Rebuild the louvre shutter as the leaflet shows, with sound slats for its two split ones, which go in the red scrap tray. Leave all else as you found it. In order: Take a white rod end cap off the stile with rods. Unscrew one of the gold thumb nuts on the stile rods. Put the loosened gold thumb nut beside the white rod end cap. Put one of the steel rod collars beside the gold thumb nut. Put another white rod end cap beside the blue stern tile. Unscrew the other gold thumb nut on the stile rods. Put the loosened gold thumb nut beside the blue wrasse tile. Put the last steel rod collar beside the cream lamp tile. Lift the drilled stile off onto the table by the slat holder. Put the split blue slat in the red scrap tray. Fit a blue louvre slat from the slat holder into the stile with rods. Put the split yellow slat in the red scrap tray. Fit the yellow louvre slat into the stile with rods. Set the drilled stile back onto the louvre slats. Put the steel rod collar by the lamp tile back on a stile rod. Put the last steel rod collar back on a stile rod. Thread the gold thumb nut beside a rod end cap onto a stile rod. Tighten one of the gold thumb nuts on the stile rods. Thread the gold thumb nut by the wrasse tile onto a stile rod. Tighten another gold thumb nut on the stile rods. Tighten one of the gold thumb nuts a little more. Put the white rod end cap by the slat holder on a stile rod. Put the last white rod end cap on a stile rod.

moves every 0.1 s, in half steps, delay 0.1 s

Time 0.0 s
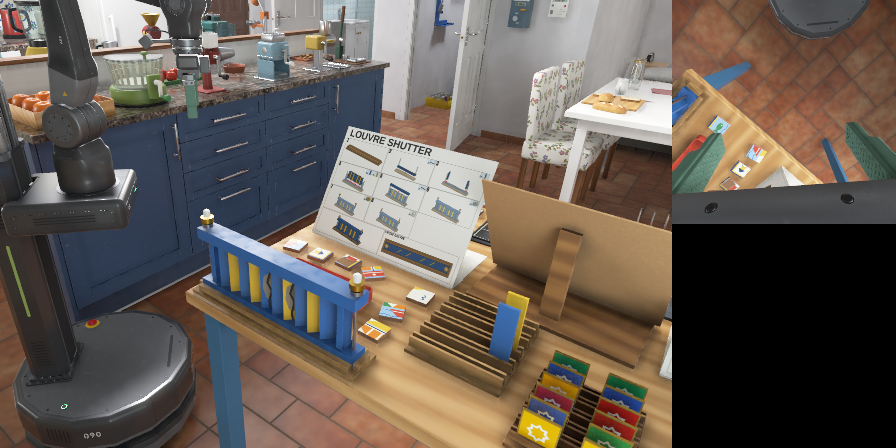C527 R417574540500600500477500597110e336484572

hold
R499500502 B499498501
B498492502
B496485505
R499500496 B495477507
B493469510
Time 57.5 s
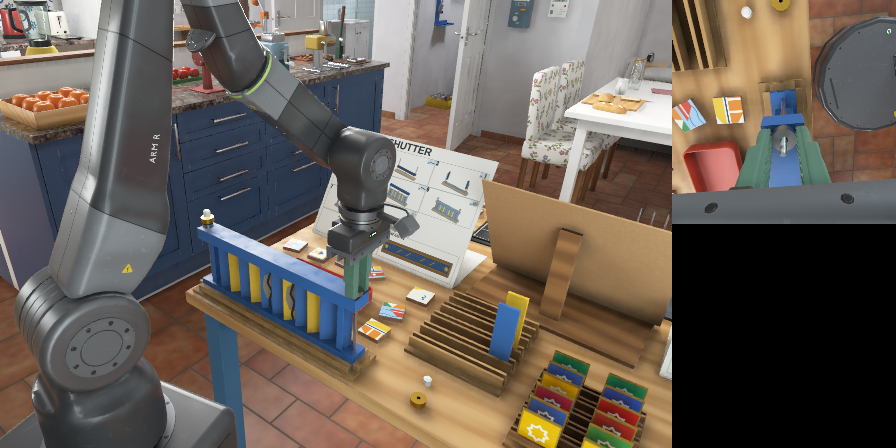C527 R511618422500600500440499420021e456491392

R499466498
R498460499
R498458499
R501456498
R508468492
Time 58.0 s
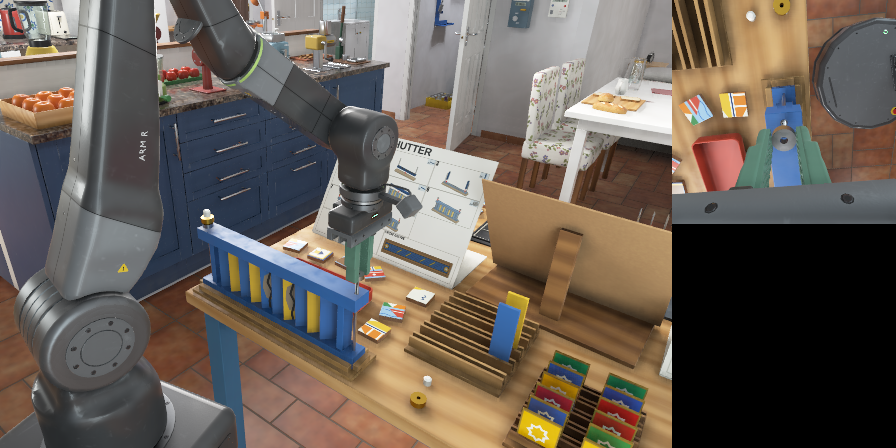C527 R512608422500600500440500420021e451488386

R518488486
R527514478
R535542472
R539564471
R539578471
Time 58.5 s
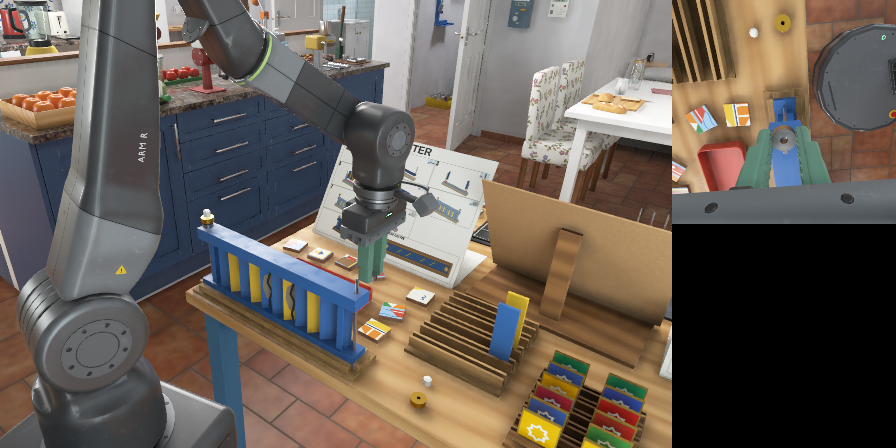C527 R520613415499600500440499420021e459491389

R536584473
R534588474
R529590477
R524592480
R519590484
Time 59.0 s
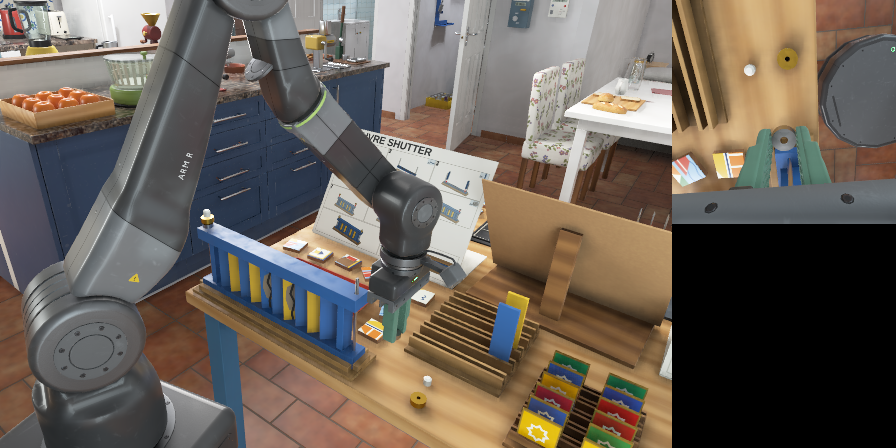C527 R529636409499600500440499420021e480502397

R511586489
R506574493
R501552496
R499530498
hold
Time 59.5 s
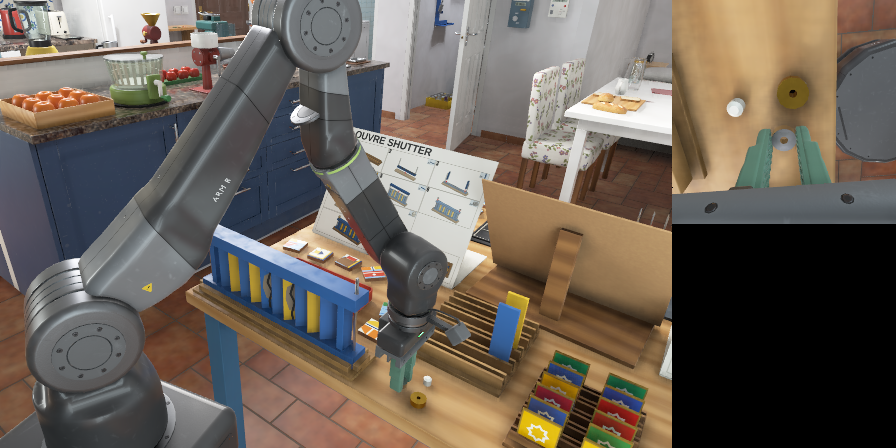C527 R531656407500600500440499420021e493513403

R498500499
hold
hold
R498498499500500500515
hold
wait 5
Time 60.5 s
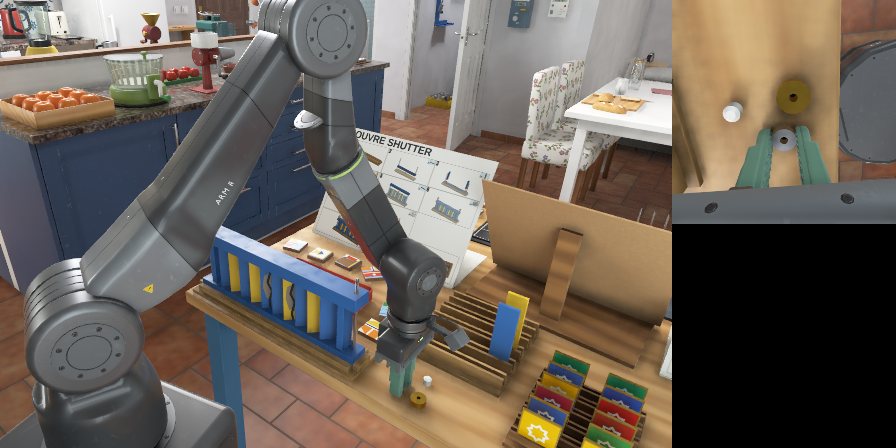C527 R531656407499600500440499420021e493514403

hold
hold
hold
R498488499
R498470499
R496446501
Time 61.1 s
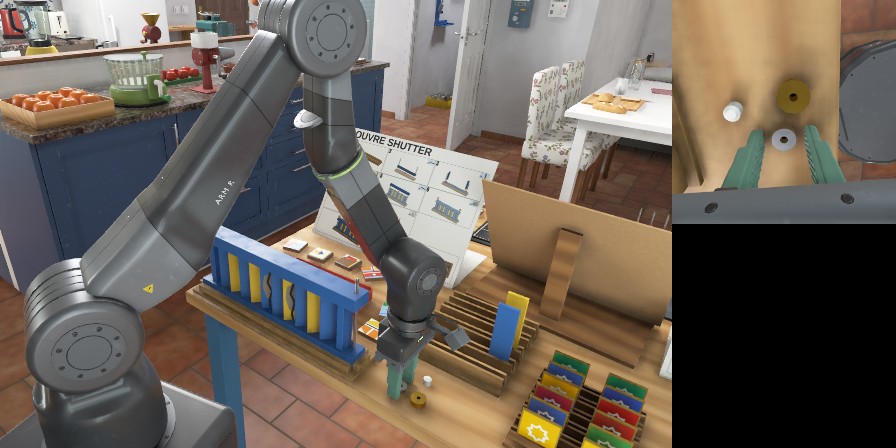C527 R532655407500600500440499420036e491512402

R491424504
R486410507
R483402510
R477400517
R467400522
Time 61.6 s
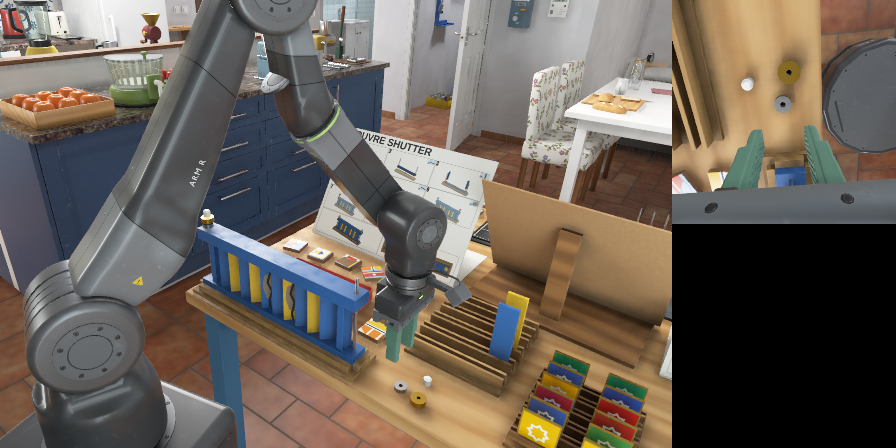C527 R529632409500600500440500420036e473498394

R459406528500500500500
R453412535
R446418539500502500500
R441424542500504500500
R436430547499508502500
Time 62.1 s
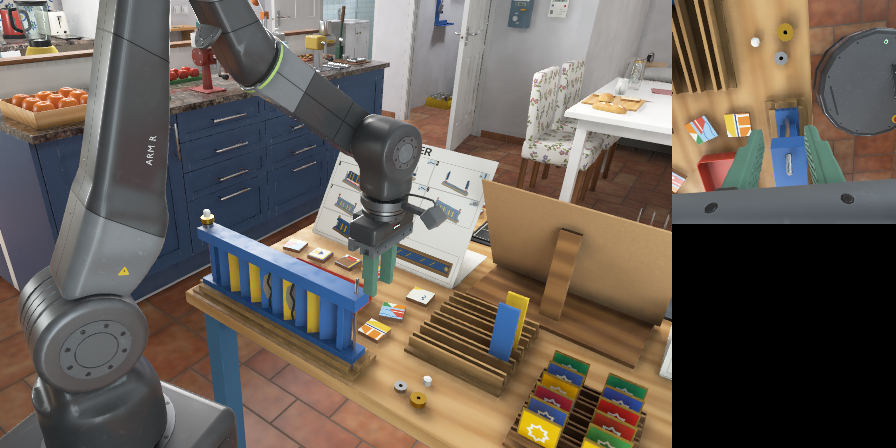C527 R516607419501600500439500421036e451488386

R431436550501512502500
R428444553502518501500
R425450556500526500500
R422458560499532502500
R419464561501536502500
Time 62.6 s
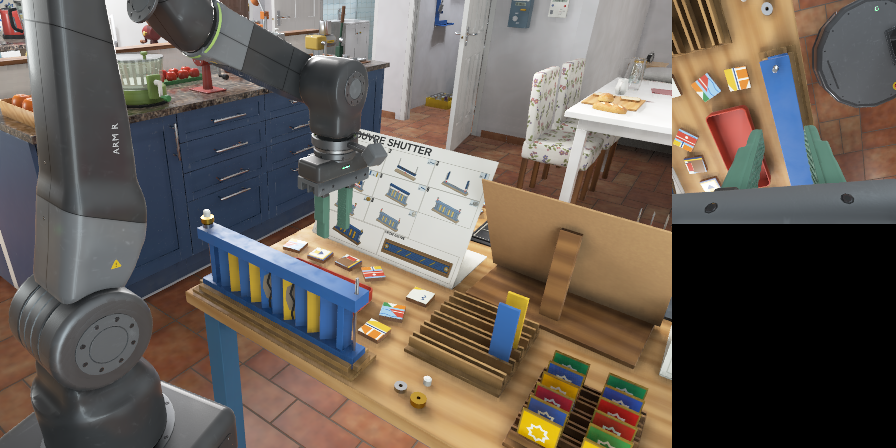C527 R495590435500600499424500435036e437485379

R419470561502540501500
R417476562502542501500
R416482564501544502500
R416488564499546502500
R416496564499546502500
